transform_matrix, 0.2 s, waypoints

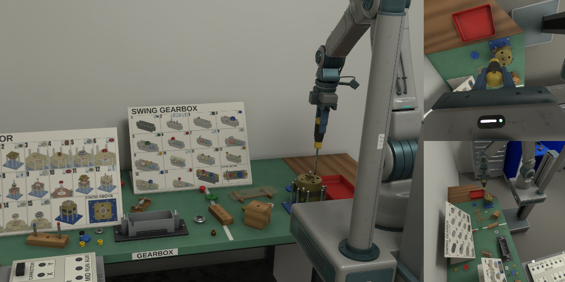R 479 10 274, 0 4 -100, -99 11 1, 31. Base. Camera -1018 715 846, 91 -22 -36, -22 -97 2
matrix: -0.111 -0.994 -0.005 0.479 -0.993 0.110 0.038 0.010 -0.038 0.009 -0.999 0.274; gripper: 0.031
base: 0.000 0.000 0.000

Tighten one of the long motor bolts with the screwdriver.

matrix: 0.392 -0.920 -0.021 0.479 -0.919 -0.393 0.035 0.010 -0.041 0.006 -0.999 0.275; gripper: 0.022
